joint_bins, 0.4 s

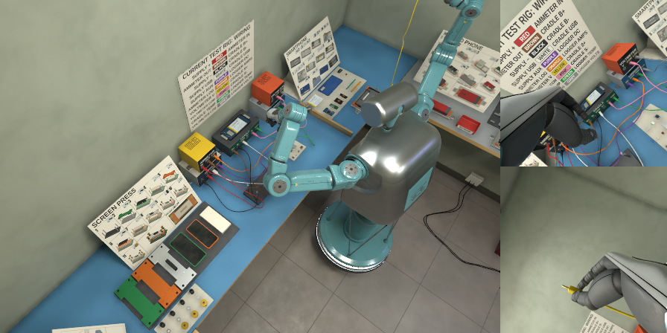R joints 155 62 -47 85 -85 72 -61, 352 -328 758, 37 87 34, 92 -39 0, 1, tips 17 35 125, 16 56 125, 6 45 63. L joints 112 63 -46 118 -95 111 -127, 470 308 305, 1 -3 -100, -100 -7 0, 11, tips 15 -28 125, 15 -66 125, 6 -43 74. Torso joints 171. Base. Camera -164 1007 1474, 40 -35 -85, -66 -75 -1

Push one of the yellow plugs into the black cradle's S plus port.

128 128 128 128 128 128 127 0 128 128 128 128 128 128 128 128 128 128 127 128 128 128 128 128 30 128 128 128 128 128 128 128 128 128 128 118 224 147
